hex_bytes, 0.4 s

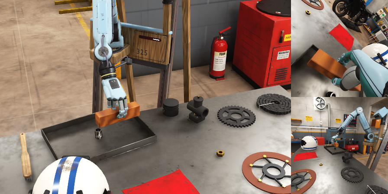R -114 861 1319, -6 100 -3, 50 0 -87, 34, tips 15 22 124, 24 71 125, 6 71 125, -10 42 56, -22 42 51. Camera 998, 0 52 86, 100 1 0

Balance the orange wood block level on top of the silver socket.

55666389080B7F298DCCB800800800800800800800800800800800800800800800
